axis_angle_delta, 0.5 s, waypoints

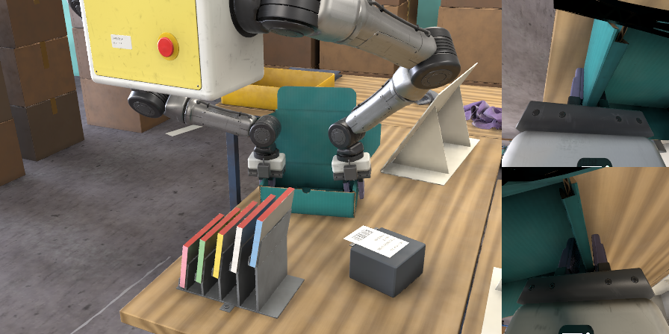R 449 -199 877, 5 -15 -99, 32 -93 16, 23. L 372 28 865, 0 -1 -100, 32 -95 1, 9. Base. Camera -806 -699 1535, 77 51 -40, 54 -84 -3

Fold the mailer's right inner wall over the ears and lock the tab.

right position: -0.1 0.2 -0.1; rotation: 0.94 0.33 0.00 8.4; gripper: 1.1
left position: -0.1 0.2 -0.3; rotation: 0.64 0.73 -0.25 0.3; gripper: 0.8
base: 0.0 0.0 0.0
